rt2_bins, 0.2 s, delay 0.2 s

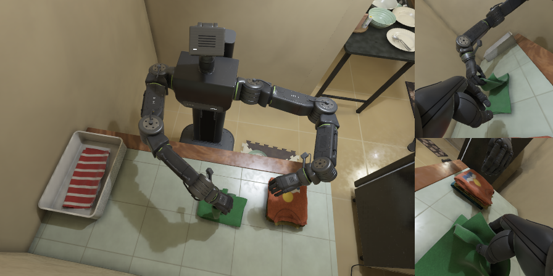R 554 168 968, -1 -5 -100, 15 99 -5, 2, tips 14 37 102, 18 53 104, 4 51 106, -11 48 102, -23 49 92. L 463 354 1021, 10 -25 -96, -40 88 -27, 6, tips 12 -30 104, 18 -48 105, 3 -49 105, -11 -49 102, -23 -51 92. Base. Camera 760 122 1909, -46 -7 -89, -18 98 2

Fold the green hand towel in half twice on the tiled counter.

0 129 132 128 129 128 126 255 128 128 128 128 128 128 128 128 128 128 128 128 128 128 128 128 128 128 128 128 128 236 128 128 128 128 128 128 128 128 128 128 128 128 128 128 128 128 128 128
